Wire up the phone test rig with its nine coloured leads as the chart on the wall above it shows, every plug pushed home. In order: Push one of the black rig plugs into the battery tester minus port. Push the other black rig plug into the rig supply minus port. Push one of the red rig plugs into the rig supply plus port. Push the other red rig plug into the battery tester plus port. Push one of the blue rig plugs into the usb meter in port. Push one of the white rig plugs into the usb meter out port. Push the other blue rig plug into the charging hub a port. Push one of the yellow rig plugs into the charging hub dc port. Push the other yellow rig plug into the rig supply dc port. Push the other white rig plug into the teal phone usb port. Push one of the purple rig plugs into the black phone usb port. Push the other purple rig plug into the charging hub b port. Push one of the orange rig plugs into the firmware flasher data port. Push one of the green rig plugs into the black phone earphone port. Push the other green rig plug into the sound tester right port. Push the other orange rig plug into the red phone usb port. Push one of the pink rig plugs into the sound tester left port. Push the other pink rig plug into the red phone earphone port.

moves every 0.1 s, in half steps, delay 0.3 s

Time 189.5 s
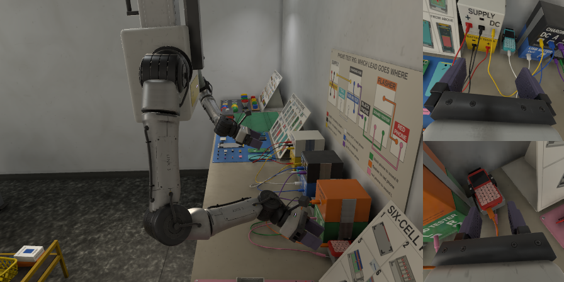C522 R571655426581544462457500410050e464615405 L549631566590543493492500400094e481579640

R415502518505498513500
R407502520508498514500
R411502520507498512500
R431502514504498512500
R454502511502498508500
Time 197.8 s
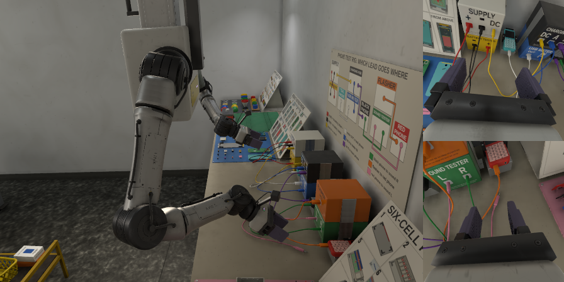C522 R547655438580557481477500403050e450609395 L549630566590543493492500400094e481579640

hold
R498514501500500500468
R499530503
R497538504499498498500
R498536505
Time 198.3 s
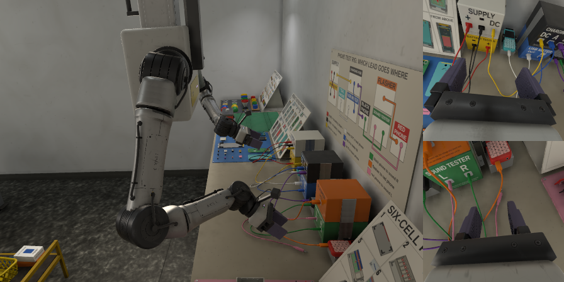C522 R547655440578559479474500403050e450610398 L549631566590543493492500400094e481579640

R497532504
R498526501
R500522500
R500518500
R500510500
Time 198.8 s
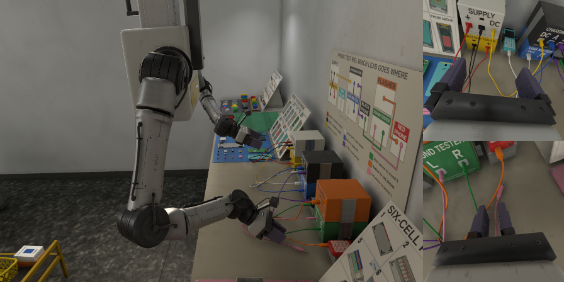C522 R546664441579558480475500403018e450612401 L549631566590543493492500400094e481579640

hold
hold
R500500500498500501482
hold
hold
hold
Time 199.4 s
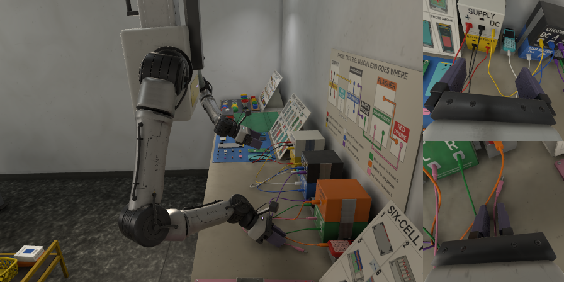C522 R546667441579558480475500403018e450612402 L549631566590543493492500400094e481579640

hold
hold
hold
hold
R479496500
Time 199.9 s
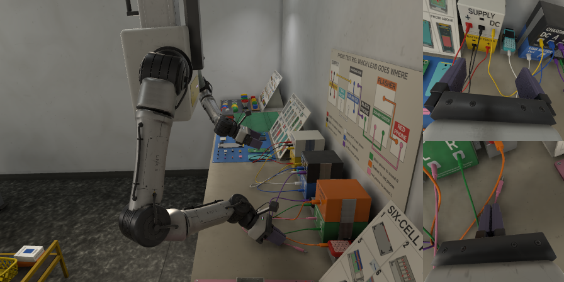C522 R546667441578558480475499403002e450613402 L549631566590543493492500400094e481579640

R459492499
R442494501
R437498502
R436500500
R435502501
R435500501
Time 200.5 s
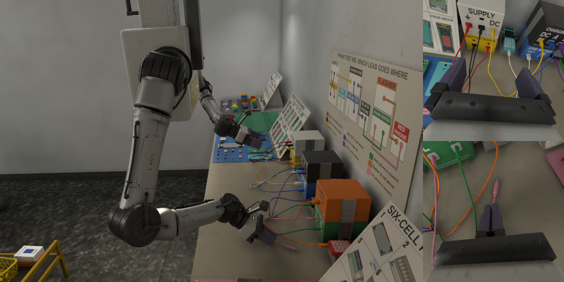C522 R537666441578559480475499403002e445610400 L549631566590543493492500400094e481579640

R435500501
R435500501
R436502503
R443504503
R455506501500500500511
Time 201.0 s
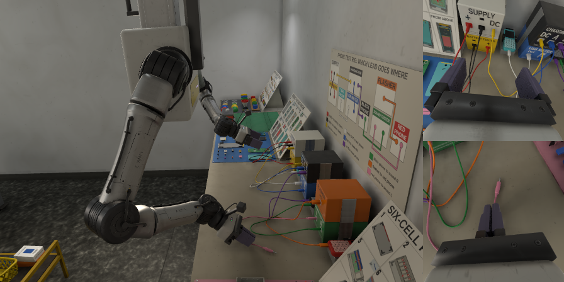C522 R520666441579558480475499403002e433605398 L549631566590543493492500400094e481579640

R475504500
hold
hold
hold
hold
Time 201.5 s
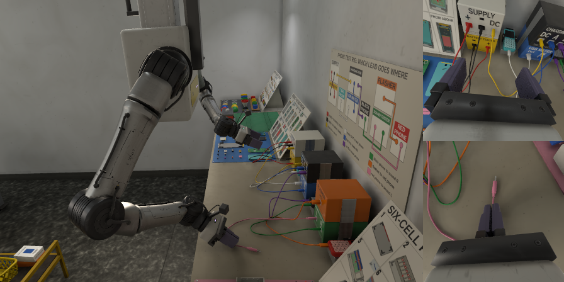C522 R508667441579558480475499403002e425600397 L549631566590543493492500400094e481579640

R500498500
R500480500
R503462496499504498537
R517458484498512492500
R532464474495522487500
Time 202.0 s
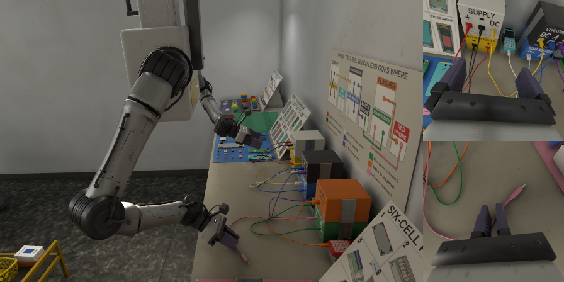C522 R509666441579558480475499403013e425600397 L549631566590543493492500400094e481579640

R539470470493528483500
R539476470493528483500
R530484475494522485500
R521488480494516489500
R509494491497508495500
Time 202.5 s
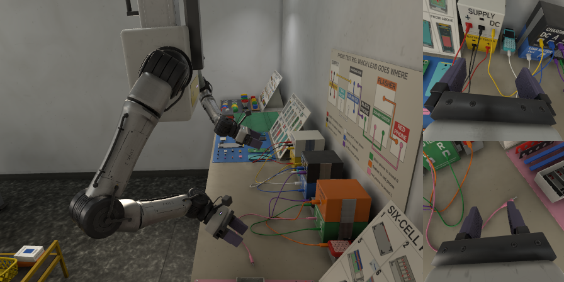C522 R515657436579550465460499409050e424601400 L549631566590543493492500400094e481579640

hold
R500500500
hold
R499500498500502500500
R500500496500510500500
R501500493500518500500
R502500487500526500500
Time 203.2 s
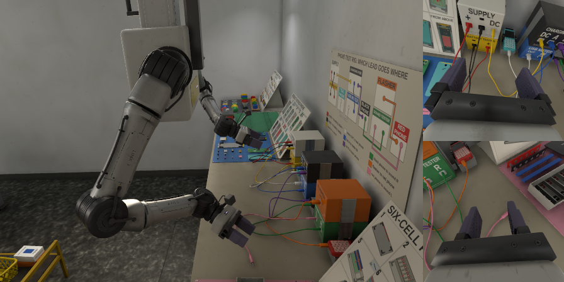C522 R519655433578544456451500413050e425604404 L549631566590543493492500400094e481579640

R501500486500534500500
R500500484500538500500
R500500484500538500500
R500500484500538500500
R500500484500538500500
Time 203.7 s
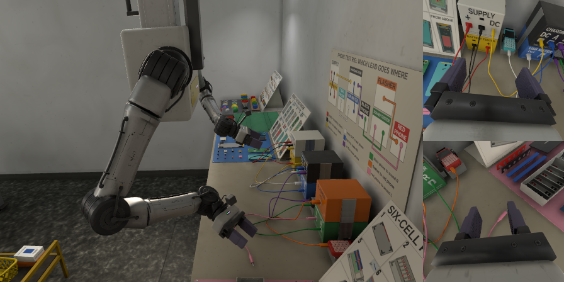C522 R519655430569544442436500424050e424608412 L549631566590543493492500400094e481579640

R499500485500538500500
R497500486500536500500
R499500489500530500500
R500500491500520500500
R500500496498510501500
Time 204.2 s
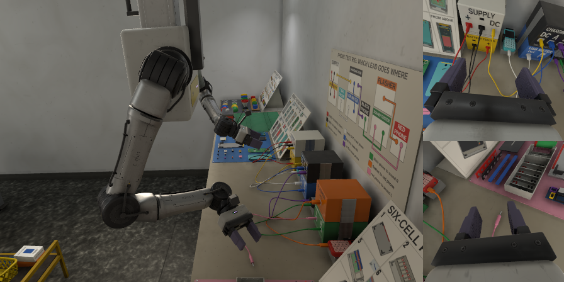C522 R519655426545544422413500450050e428614426 L549631566590543493492500400094e481579640

hold
hold
hold
R503514501502502499467
R504528503502504499500
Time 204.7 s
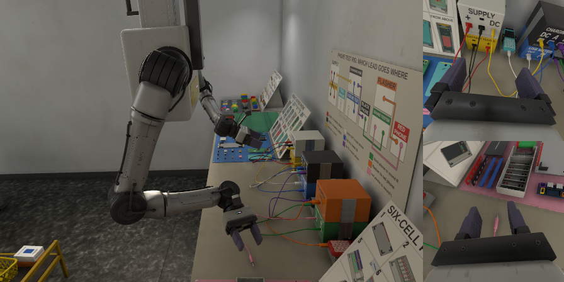C522 R519655424531543415406500465050e431616433 L549631566590543493492500400094e481579640

R505536504
R505536504501504502500
R503532501
R503526501
R500522500
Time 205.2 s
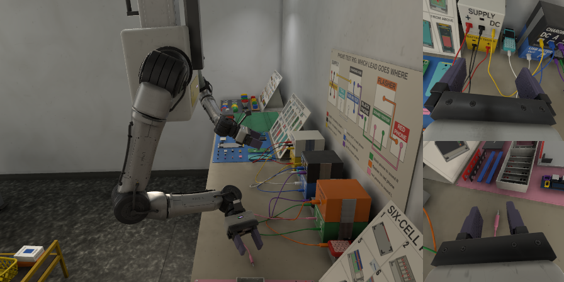C522 R519661425530543415406500467042e433617434 L549630566590543493492500400094e481579640

R500518500
hold
hold
hold
R498500501500500500483
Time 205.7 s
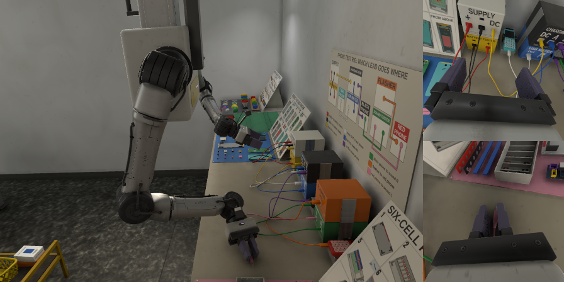C522 R520667425529544415405500468017e435618436 L549631566590543493492500400094e481579640

hold
hold
hold
hold
hold
hold
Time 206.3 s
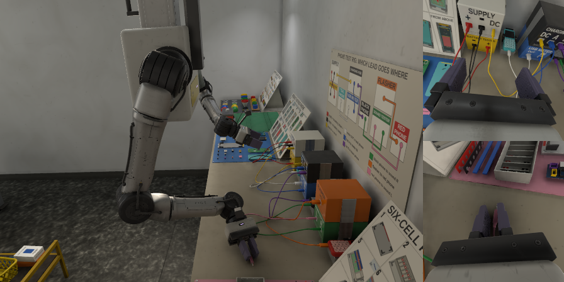C522 R520667425529544415405500468013e435618436 L549631566590543493492500400094e481579640

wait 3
R500482500500498500500
R504464498500494500500
R519470497500482500500
R538486495499470498500
R549494494499466498500
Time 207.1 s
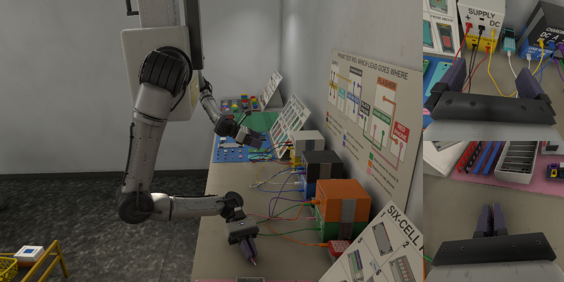C522 R520665425529544415405500468007e435618435 L549631566590543493492500400094e481579640

R551496493500464500500
R549496494502464499500
R547496495502464499500
R547496495500464500500
R550496496500464500500
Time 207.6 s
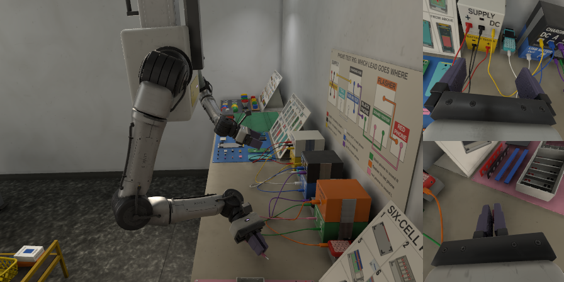C522 R529661424549544425416500445007e436617425 L549630566590543493492500400094e481579640

R547496495500464500500
R547496495500464500500
R546496496500464500500
R548496497500464500500
R546496498500464500500
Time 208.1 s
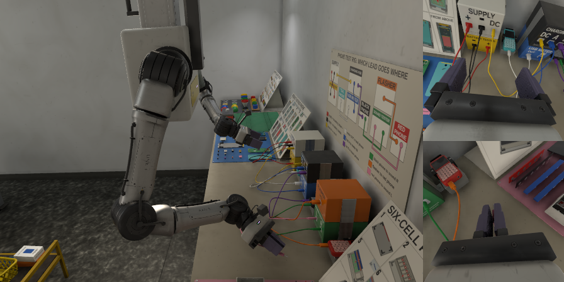C522 R542660423571544445438500421007e441614411 L549631566590543493492500400094e481579640

R546496498500464500500
R544496497501464502500
R546496496501466502500
R546496496502470499500
R546496496500474500500
